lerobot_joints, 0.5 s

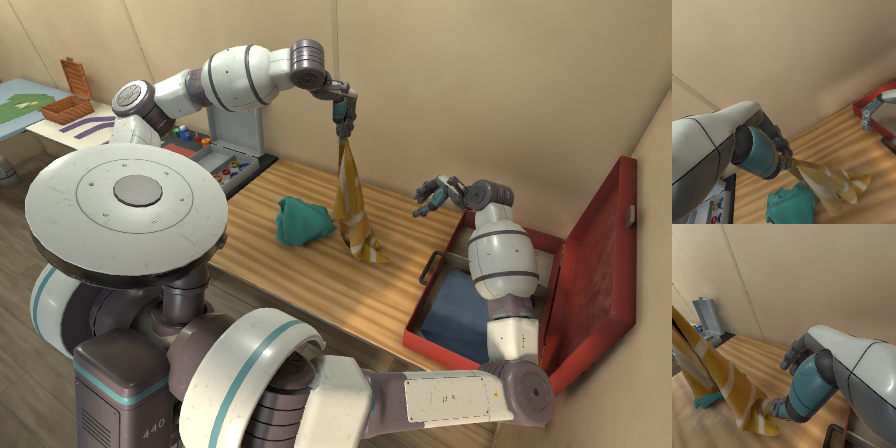R joints 79 47 -36 93 92 -65 25, 801 -187 272, -18 66 -73, 96 29 3, 54, tips 21 21 153, 30 95 154, 6 95 155. L joints 141 35 -88 99 78 -86 64, 765 51 482, 0 0 -100, -100 1 0, 0, tips 23 -53 152, 30 -68 156, 5 -61 153. Torso joints 437. Base. Camera -73 -434 1006, 62 39 -67, 50 -87 -4
{"right_j1.pos": 79.4, "right_j2.pos": 47.3, "right_j3.pos": -35.5, "right_j4.pos": 93.2, "right_j5.pos": 92.0, "right_j6.pos": -64.6, "right_j7.pos": 25.5, "right_grip.pos": 45, "right_thumb_x.pos": 21.3, "right_thumb_y.pos": 21.2, "right_thumb_z.pos": 153.0, "right_index_x.pos": 29.7, "right_index_y.pos": 95.1, "right_index_z.pos": 154.4, "right_middle_x.pos": 5.6, "right_middle_y.pos": 95.2, "right_middle_z.pos": 154.5, "left_j1.pos": 140.7, "left_j2.pos": 35.0, "left_j3.pos": -88.0, "left_j4.pos": 99.5, "left_j5.pos": 78.1, "left_j6.pos": -85.6, "left_j7.pos": 64.3, "left_grip.pos": 0, "left_thumb_x.pos": 23.2, "left_thumb_y.pos": -52.9, "left_thumb_z.pos": 152.3, "left_index_x.pos": 30.2, "left_index_y.pos": -68.0, "left_index_z.pos": 155.7, "left_middle_x.pos": 5.2, "left_middle_y.pos": -60.6, "left_middle_z.pos": 152.6, "t1.pos": 436.5, "forward.pos": 0.0, "left.pos": 0.0, "turn_left.pos": 0.0}

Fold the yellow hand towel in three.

{"right_j1.pos": 77.5, "right_j2.pos": 48.0, "right_j3.pos": -34.4, "right_j4.pos": 94.3, "right_j5.pos": 92.3, "right_j6.pos": -59.4, "right_j7.pos": 33.4, "right_grip.pos": 46, "right_thumb_x.pos": 21.3, "right_thumb_y.pos": 20.1, "right_thumb_z.pos": 153.0, "right_index_x.pos": 29.7, "right_index_y.pos": 94.5, "right_index_z.pos": 154.4, "right_middle_x.pos": 5.7, "right_middle_y.pos": 95.7, "right_middle_z.pos": 154.5, "left_j1.pos": 142.6, "left_j2.pos": 32.9, "left_j3.pos": -85.8, "left_j4.pos": 91.4, "left_j5.pos": 80.2, "left_j6.pos": -87.5, "left_j7.pos": 58.0, "left_grip.pos": 0, "left_thumb_x.pos": 26.4, "left_thumb_y.pos": -85.9, "left_thumb_z.pos": 136.1, "left_index_x.pos": 28.5, "left_index_y.pos": -40.2, "left_index_z.pos": 142.6, "left_middle_x.pos": 6.7, "left_middle_y.pos": -52.5, "left_middle_z.pos": 148.1, "t1.pos": 436.8, "forward.pos": 0.0, "left.pos": -0.1, "turn_left.pos": 0.0}
